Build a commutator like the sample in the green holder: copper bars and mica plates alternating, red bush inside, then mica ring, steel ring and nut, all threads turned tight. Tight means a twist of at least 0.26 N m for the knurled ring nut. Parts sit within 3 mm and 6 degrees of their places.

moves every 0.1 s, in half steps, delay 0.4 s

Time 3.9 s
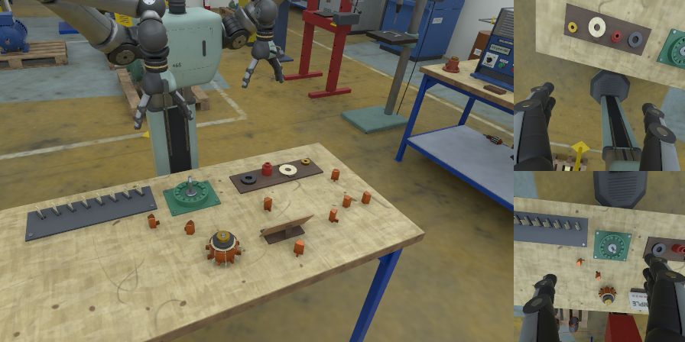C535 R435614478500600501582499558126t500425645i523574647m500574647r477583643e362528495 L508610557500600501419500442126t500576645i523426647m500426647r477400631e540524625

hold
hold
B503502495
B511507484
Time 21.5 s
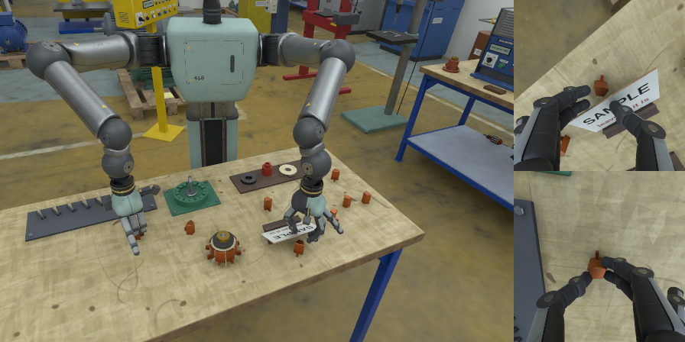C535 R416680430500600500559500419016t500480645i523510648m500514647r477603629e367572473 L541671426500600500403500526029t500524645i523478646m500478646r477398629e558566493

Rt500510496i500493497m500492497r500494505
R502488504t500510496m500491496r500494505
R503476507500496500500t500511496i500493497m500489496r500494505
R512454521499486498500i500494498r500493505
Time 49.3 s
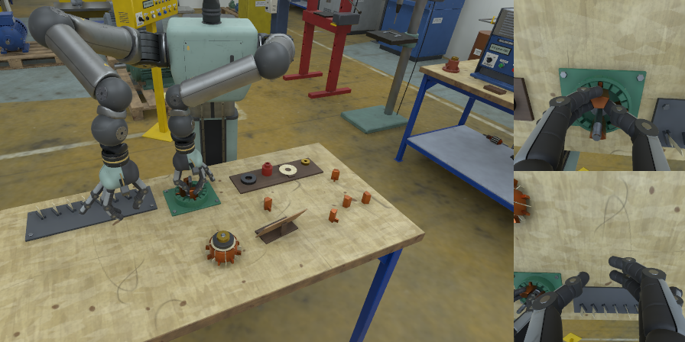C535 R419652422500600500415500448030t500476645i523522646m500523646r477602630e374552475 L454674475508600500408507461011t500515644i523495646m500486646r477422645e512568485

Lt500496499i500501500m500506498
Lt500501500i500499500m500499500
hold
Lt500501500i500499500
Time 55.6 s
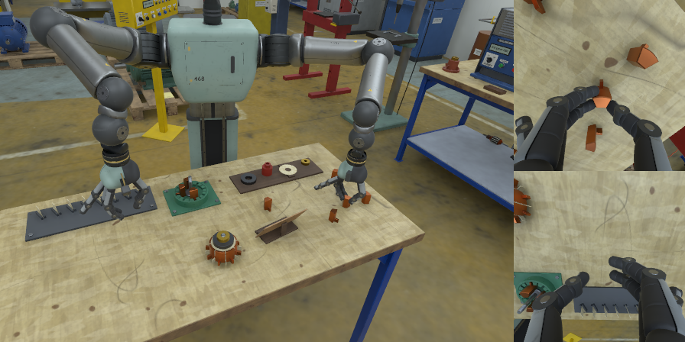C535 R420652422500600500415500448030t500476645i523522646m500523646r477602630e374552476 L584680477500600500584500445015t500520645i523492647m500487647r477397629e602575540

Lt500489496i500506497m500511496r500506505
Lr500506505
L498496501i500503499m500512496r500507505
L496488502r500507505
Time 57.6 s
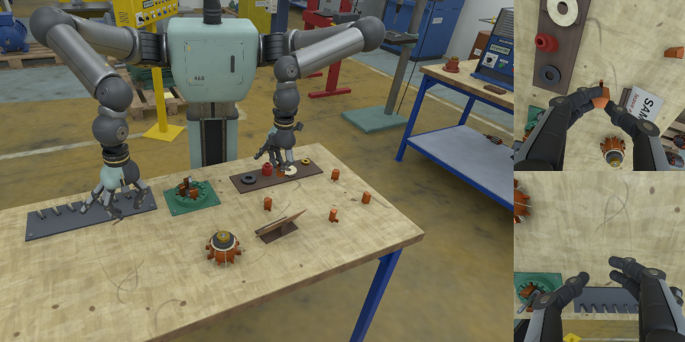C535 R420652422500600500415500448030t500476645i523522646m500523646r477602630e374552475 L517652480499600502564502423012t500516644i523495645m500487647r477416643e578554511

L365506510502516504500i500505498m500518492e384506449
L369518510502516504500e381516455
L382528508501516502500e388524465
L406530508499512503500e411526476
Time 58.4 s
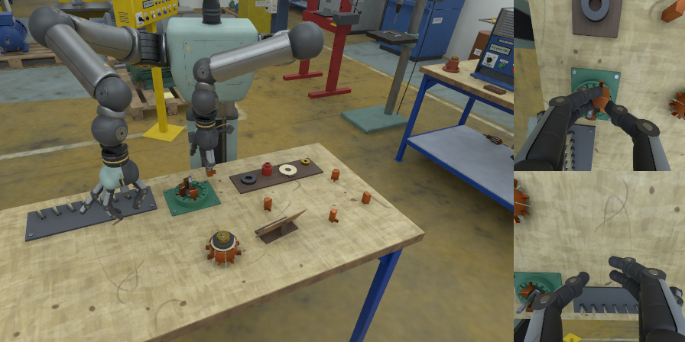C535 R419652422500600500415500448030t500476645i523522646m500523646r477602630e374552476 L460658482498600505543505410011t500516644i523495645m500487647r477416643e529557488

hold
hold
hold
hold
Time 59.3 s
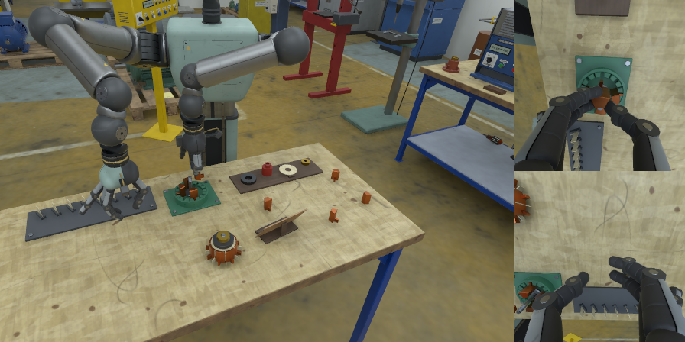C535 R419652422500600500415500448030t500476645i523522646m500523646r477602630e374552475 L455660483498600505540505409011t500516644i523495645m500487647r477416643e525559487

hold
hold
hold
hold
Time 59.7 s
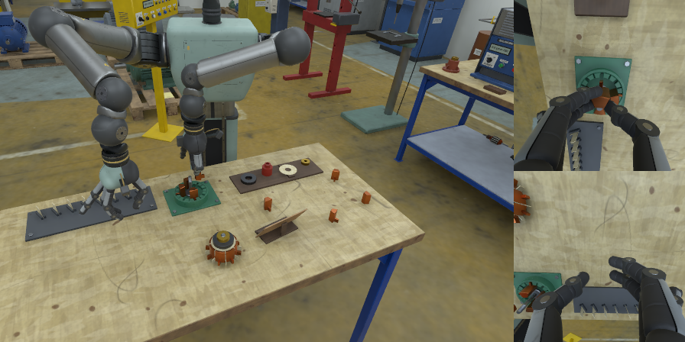C535 R419652422500600500415500448030t500476645i523522646m500523646r477602630e374552475 L456661483497600505540505409011t500516644i523495646m500487647r477416643e525559487

L504502503502502499500
L504506505505506497500
L504512505
L502518504
L502526504
L502530504
L502532504
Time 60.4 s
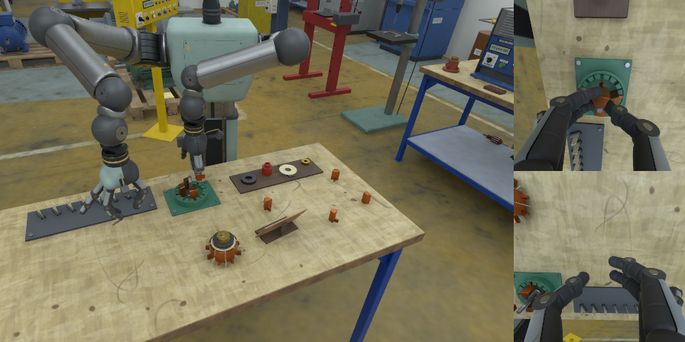C535 R419652422500600500415500448030t500476645i523522646m500523646r477602630e374552475 L456662483499600507538507408011t500516644i523495646m500487647r477416643e524560487

L501530502
L501524502
L501518502
L503510501
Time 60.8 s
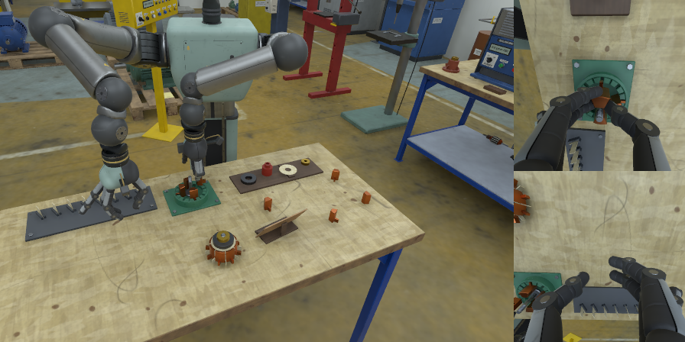C535 R419652422500600500415500448030t500476645i523522646m500523646r477602630e374552475 L457668483499600507538507408011t500516644i523495646m500487647r477416643e523564486

L504504503
L502500504
Lm500520490
hold
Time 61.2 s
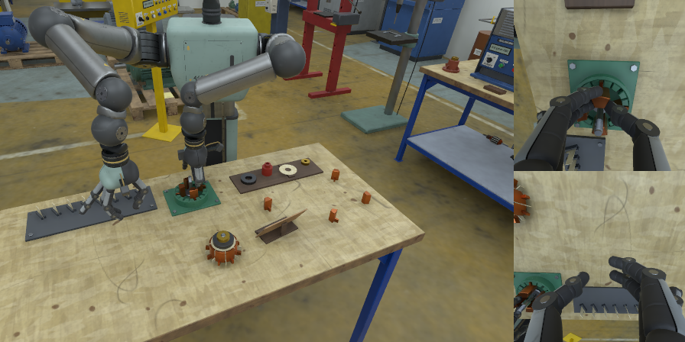C535 R419652422500600500415500448030t500476645i523522646m500523646r477602630e374552475 L456674483499600507538507408011t500516644i523495646m500487647r477416643e522567485

hold
L502500504t500493497i500502499m500510495r500498499
Lt500499500i500499500m500500501r500499500
Lt500501500m500499500
Li500499500
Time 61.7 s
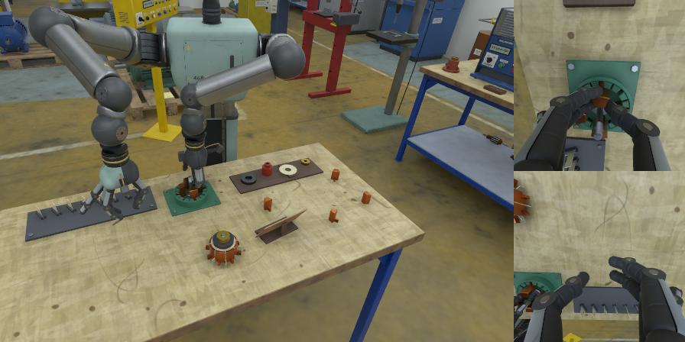C535 R419652422500600500415500448030t500476645i523522646m500523646r477602630e374552475 L456674483499600507538507408011t500516644i523495646m500487646r477416643e522568485

Lt500501500i500499500m500500499r500501500
L503496501t500501500i500498500m500500499r500499500
L501480502t500505500i500492500m500496500r500497498
L504462503t500510500i500483500m500491500r500489493
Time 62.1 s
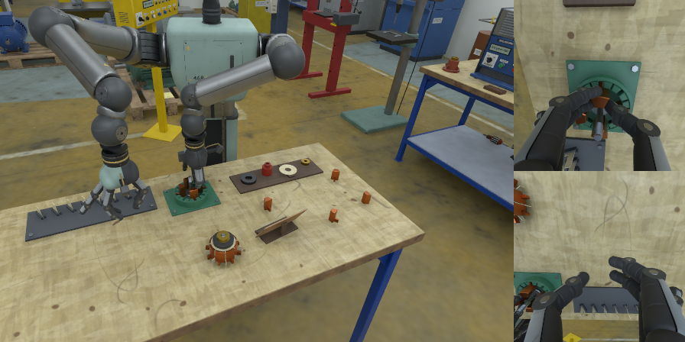C535 R419652422500600500415500448030t500476645i523522646m500523646r477602630e374552475 L456674483499600507538507408016t500518645i523494646m500485647r477415643e522568485

L508440503500502500500i500481500r500489492
L517428498500506500500t500505500i500489500m500496500r500490493
L541438493498510501500t500501500i500496500r500495496e542452518
L568458489498516501500t500498500m500501500r500495496
L599476483498524501500i500501500r500496497
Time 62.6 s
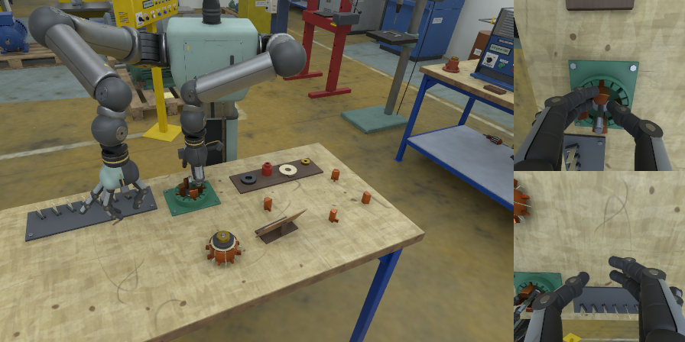C535 R419652422500600500415500448030t500476645i523522646m500523646r477602630e374552475 L457669483499600507538507408027t500523645i523484646m500479647r477410639e524563486

L618492478498530501500r500496497
L631500477498532501500r500496497
L635500475496534502500r500496496e601484544
L635498477496534500500
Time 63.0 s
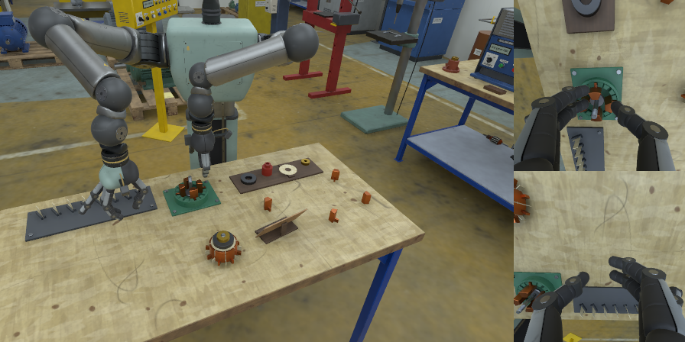C535 R419652422500600500415500448030t500476645i523522646m500523646r477602630e374552476 L468657481499600506528506404032t500526645i523477646m500477647r477404635e538555490

L635496477497534499500
L637498476497534499500
L635498475496534500500
L635500475497534499500
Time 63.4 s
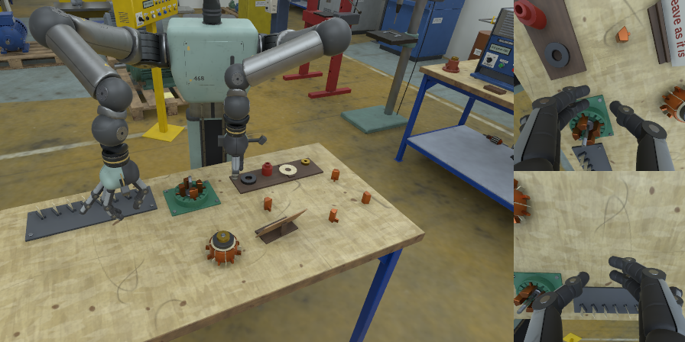C535 R420652422500600500415500448030t500476645i523522646m500523646r477602630e374552476 L492657476499600505507505400030t500525645i523477646m500477647r477400632e556552497

L635500475496534497500e563520552
L635510475496536497500
L634522478497534499500e551540542
L621538479497532499500e541546529
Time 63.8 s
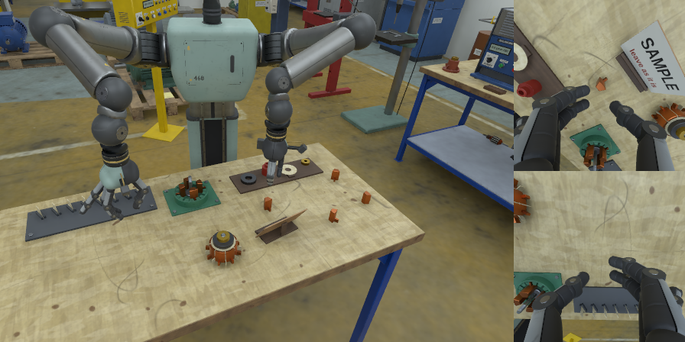C535 R420652422500600500415500448030t500476645i523522646m500523646r477602630e374552476 L526657470499600503478503402030t500525645i523477646m500477647r477398629e579552513

L605554483496528497500e530554516
L577550485496520497500e519546507
L549538492497512499500
L522522496499506498500
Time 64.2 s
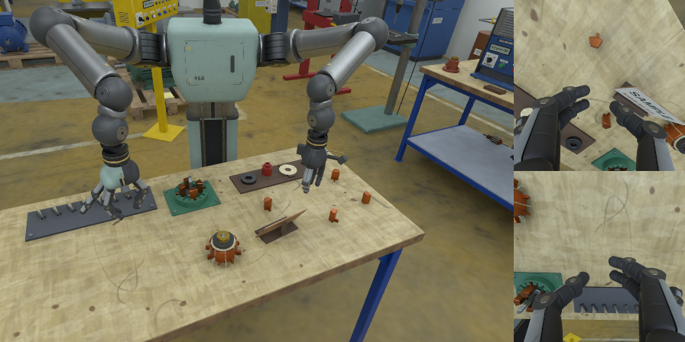C535 R420652422500600500415500448030t500476645i523522646m500523646r477602630e374552476 L554661465499600502454501411030t500525645i523477646m500477647r477398629e590560523

L504508500499502498500
hold
hold
hold
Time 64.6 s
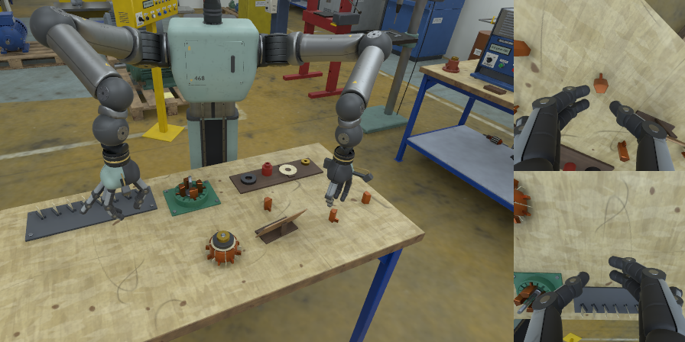C535 R420652422500600500415500448030t500476645i523522646m500523646r477602630e374552476 L570671462499600500443500418030t500525645i523477646m500477647r477398629e594567525

hold
hold
L496496502
L495496503
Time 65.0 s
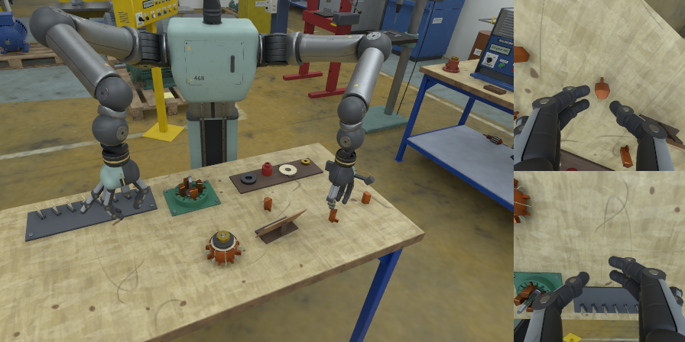C535 R420652422500600500415500448030t500476645i523522646m500523646r477602630e374552476 L570671462500600500443500418030t500525645i523477646m500477647r477398629e594567525

L496498502
hold
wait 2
L495502503500496500500
L492508502500492500500
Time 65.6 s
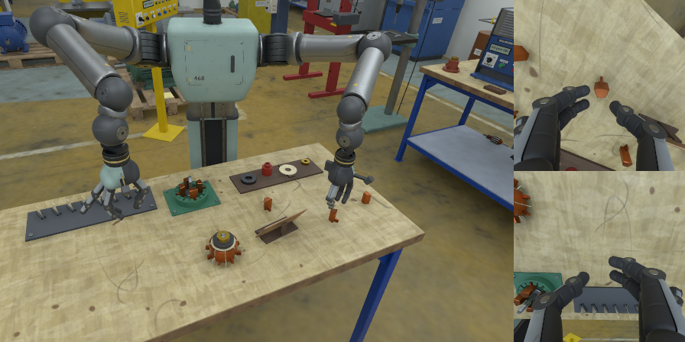C535 R420652422500600500415500448030t500476645i523522646m500523646r477602630e374552476 L570671462500600500442500418030t500525645i523477646m500477647r477398629e593567525

L492516502
L496522500500498500500e497520488
L498526501500498500500e500528491
L499526503t500499500m500502500e501528493
L499522503t500495500i500504501m500505500
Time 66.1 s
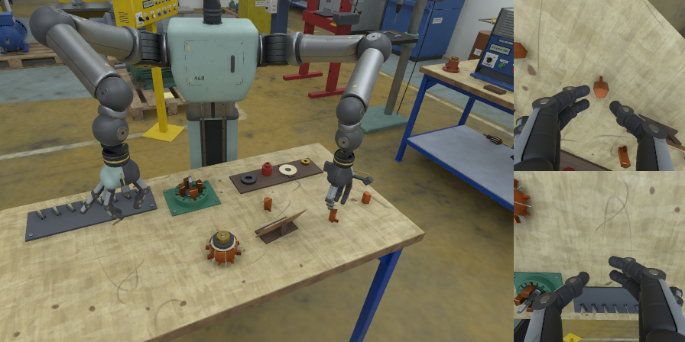C535 R420652422500600500415500448030t500476645i523522646m500523646r477602630e374552476 L569673462500600500445500416030t500525645i523477646m500477647r477398629e593568524

L499514503m500505500
L499506503i500504500m500505500
L499502503t500495500i500506500m500505500
Li500506500m500505500
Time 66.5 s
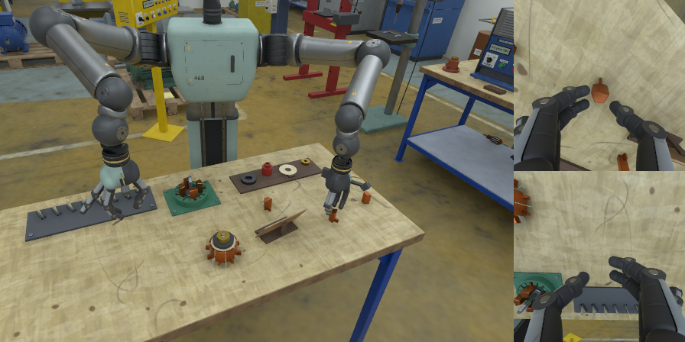C535 R420652422500600500415500448030t500476645i523522646m500523646r477602630e374552475 L568679462500600500446500416029t500524645i523477646m500478647r477398629e593573523

Lt500496500i500505500m500505500
Lt500495500i500506500m500506500
Lt500501500i500506499m500501499
Lt500501500i500507499m500500499
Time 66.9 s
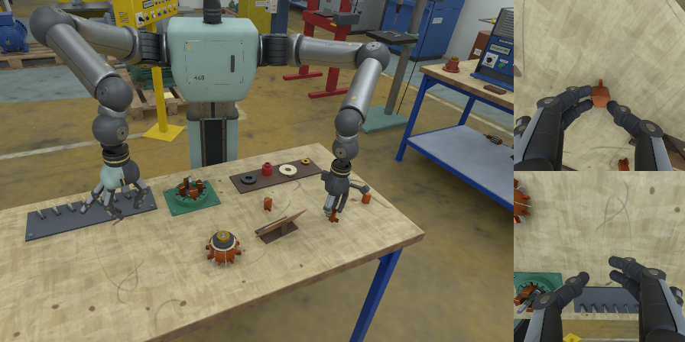C535 R420652422500600500415500448030t500476645i523522646m500523646r477602630e374552475 L568680462500600500446500416017t500519645i523483647m500484647r477398629e593574522

Li500507499
hold
Li500506500
Lt500495498i500503498m500503499
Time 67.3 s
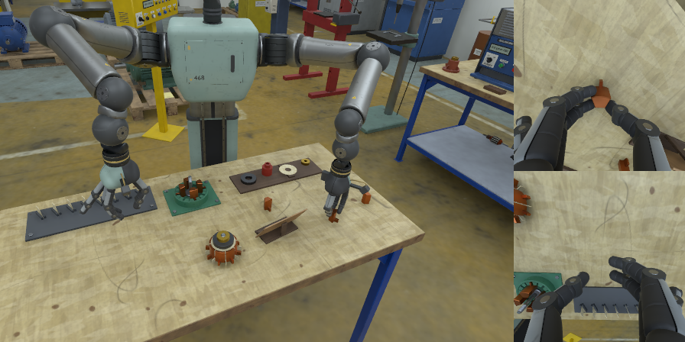C535 R420652422500600500415500448030t500476645i523522646m500523646r477602630e374552475 L568680462500600500446500416015t500519645i523488647m500486647r477398629e593574522

Lt500489496i500507496m500508497r500504503
Lt500483493i500511494m500512495r500506505
Lt500486495i500509496m500511496r500506505
L499496503t500489496i500506498m500510496r500506505
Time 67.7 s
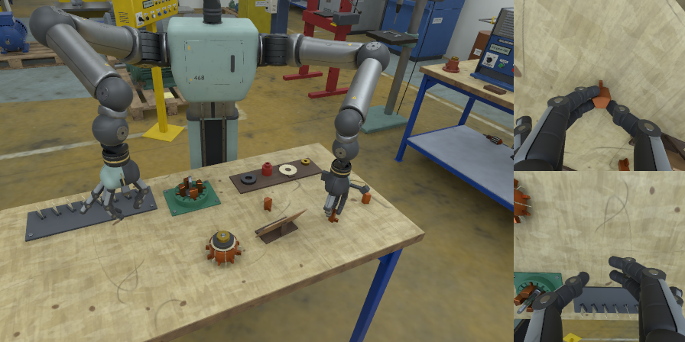C535 R420652422500600500415500448030t500476645i523522646m500523646r477602630e374552475 L568680462500600500446500416016t500519645i523492647m500486647r477398629e593574522

L499488503t500490496i500503499m500511496r500506505
L495474503r500507504
L478454504r500507504
L455434508500498500500r500507504
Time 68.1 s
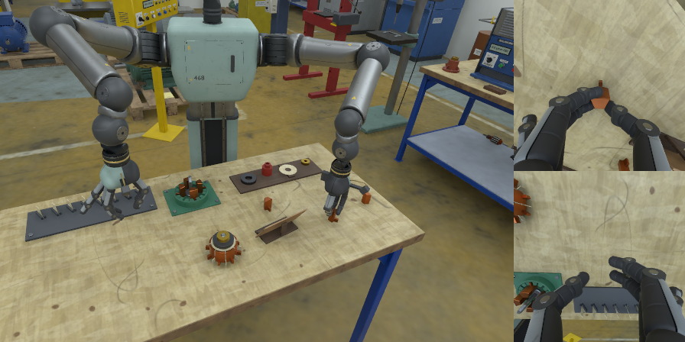C535 R420652422500600500415500448030t500476645i523522646m500523646r477602630e374552475 L568680462500600500446500416012t500516644i523496645m500486646r477404634e593574522

L425418514502496499500t500488495i500504498m500513495r500507504
L400412517502494499500t500487494i500505498m500514494e470454475
L379420521502494499500t500485493i500506497m500516493r500506503e453438463
L367434524502494499500r500506503e442442453
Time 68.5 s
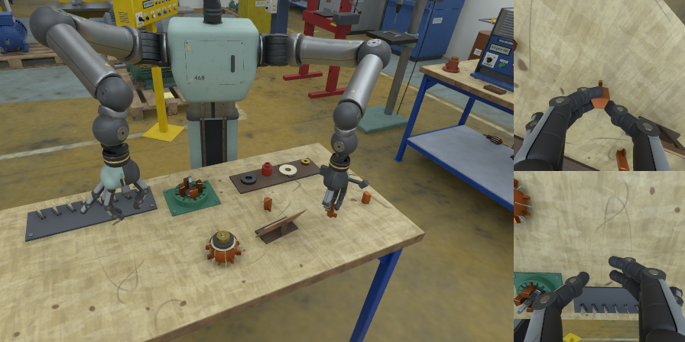C535 R420652422500600500415500448030t500476645i523522646m500523646r477602630e374552476 L564671462500600500447500415012t500516644i523496645m500486646r477412640e593570523

L361456525503494501500e431452445
L363476524503494501500i500506498m500517493e420458441
L363488524503494501500e412470438
L361496525503492501500e409488435
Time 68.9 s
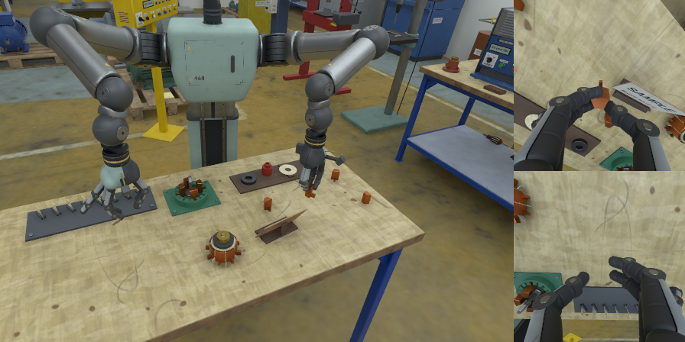C535 R420652422500600500415500448030t500476645i523522646m500523646r477602630e374552476 L539655466501600500450501413012t500515644i523496645m500486646r477419643e585558517

L362500527503492501500e405500437
L364498526503494501500e399504442
L364502526503494501500e392508448
L365506525503494501500e387512455
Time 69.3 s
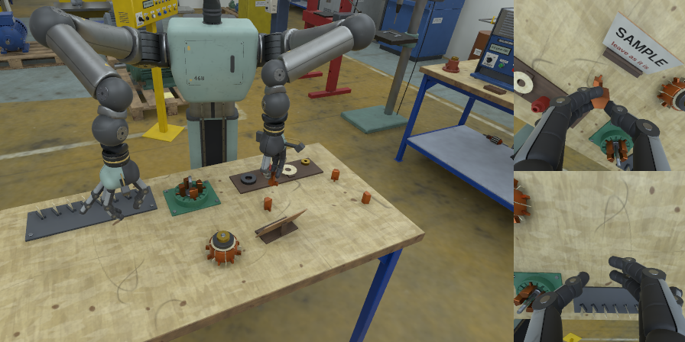C535 R420652422500600500415500448030t500476645i523522646m500523646r477602630e374552476 L509652471501600502455503411012t500515644i523496645m500486646r477422645e567552504

L374516523502494499500
L382526522500494500500
L404530518501494502500
L434528514t500486494i500504498m500518492
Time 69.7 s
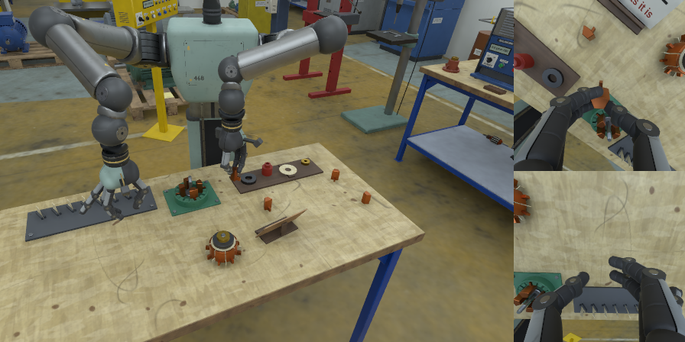C535 R420652422500600500415500448030t500476645i523522646m500523646r477602630e374552476 L480653475502600504460505409012t500515644i523496645m500486646r477422645e544553492

L465520510
L487508506
hold
L501498502
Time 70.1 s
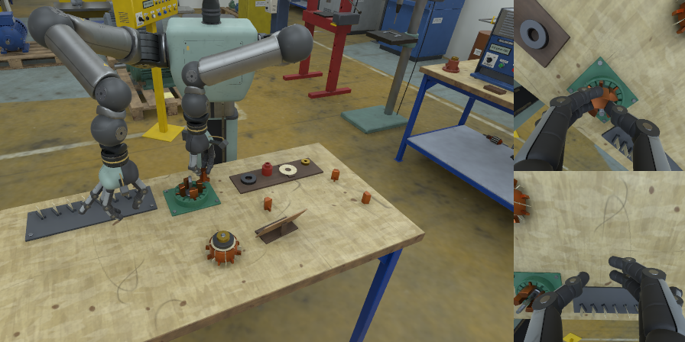C535 R419652422500600500415500448030t500476645i523522646m500523646r477602630e374552476 L458659479502600506463506407012t500515644i523496645m500486646r477422645e524559487

hold
hold
hold
hold
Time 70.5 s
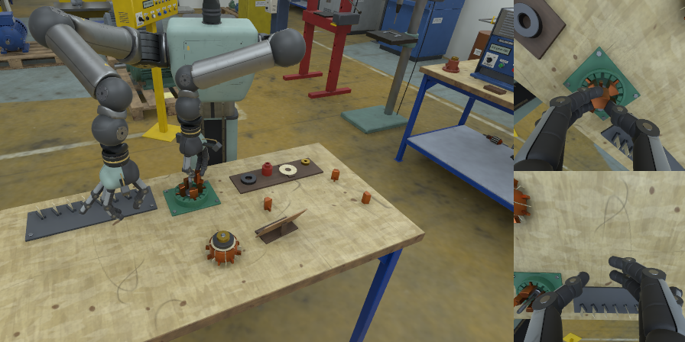C535 R420652422500600500415500448030t500476645i523522646m500523646r477602630e374552475 L456661479502600505463506407012t500515644i523496645m500486646r477422645e522560487

L504498505
L506498504
hold
hold
hold
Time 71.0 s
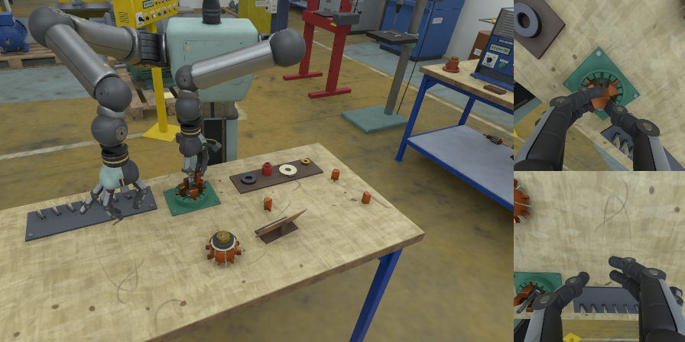C535 R419652422500600500415500448030t500476645i523522646m500523646r477602630e374552476 L456661479502600505463506407012t500515644i523496645m500486646r477422645e522560487

hold
Li500503499m500519491
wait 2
L503500501500500496500
L502504499
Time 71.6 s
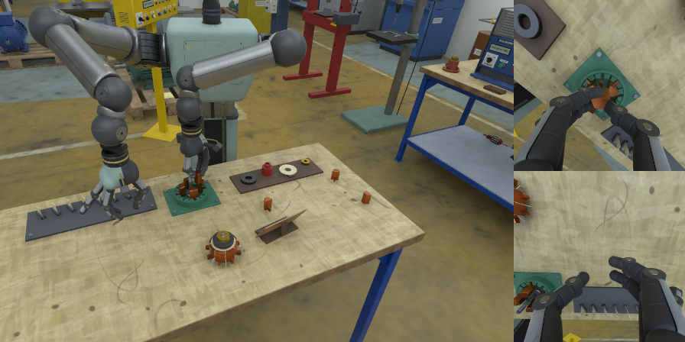C535 R419652422500600500415500448030t500476645i523522646m500523646r477602630e374552476 L457661479502600505463506407012t500515644i523496645m500486646r477422645e522560487

L502512499500500496500
L501518502
L501522502
L503524501
